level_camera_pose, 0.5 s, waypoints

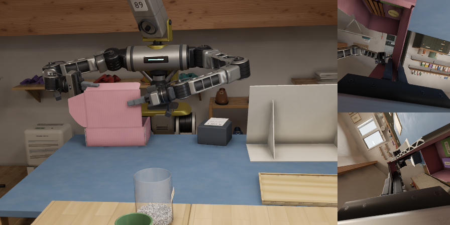R -307 294 1652, 94 5 -33, 2 98 22, 2. L -165 355 1608, -97 21 9, -9 0 -100, 9. Base. Camera 537, -1 24 97, 100 4 0
R423574663594505467502598522002 L459589652403521509491500400009 B500500500

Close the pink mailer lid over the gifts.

R424577663594497467499599490000 L458589652403521507493500400000
